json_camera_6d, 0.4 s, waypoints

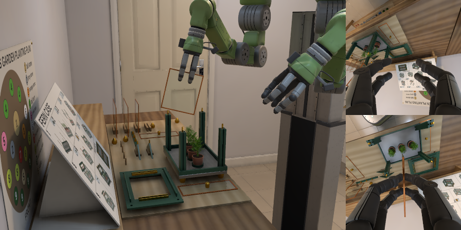R 45 -132 1226, -24 96 14, 0 15 -99, 0, tips 18 -5 145, 18 7 146, -18 7 146, -18 -5 146. L 266 -37 913, -63 71 32, -19 26 -95, 52, tips 18 34 147, 18 -33 146, -18 -33 146, -18 34 146. Base. Camera 550, -1 -96 -27
{"right": {"position": [0.045, -0.132, 1.226], "rotation": [0.972, 0.234, 0.035, 0.000, 0.147, -0.989], "gripper": 0.000, "thumb": [0.018, -0.005, 0.145], "index": [0.018, 0.007, 0.146], "middle": [-0.018, 0.007, 0.146], "ring": [-0.018, -0.005, 0.146]}, "left": {"position": [0.266, -0.037, 0.913], "rotation": [0.755, 0.655, 0.032, -0.188, 0.264, -0.946], "gripper": 0.052, "thumb": [0.018, 0.034, 0.147], "index": [0.018, -0.033, 0.146], "middle": [-0.018, -0.033, 0.146], "ring": [-0.018, 0.034, 0.146]}, "base": [0.000, 0.000, 0.000]}

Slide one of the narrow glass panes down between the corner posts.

{"right": {"position": [0.099, -0.083, 1.098], "rotation": [0.972, -0.067, 0.225, 0.235, 0.262, -0.936], "gripper": 0.000, "thumb": [0.018, 0.021, 0.127], "index": [0.018, -0.034, 0.115], "middle": [-0.018, -0.035, 0.114], "ring": [-0.018, 0.036, 0.113]}, "left": {"position": [0.266, -0.037, 0.913], "rotation": [0.755, 0.655, 0.032, -0.189, 0.264, -0.946], "gripper": 0.052, "thumb": [0.018, 0.034, 0.146], "index": [0.018, -0.034, 0.146], "middle": [-0.018, -0.034, 0.146], "ring": [-0.018, 0.034, 0.146]}, "base": [0.000, 0.000, 0.000]}
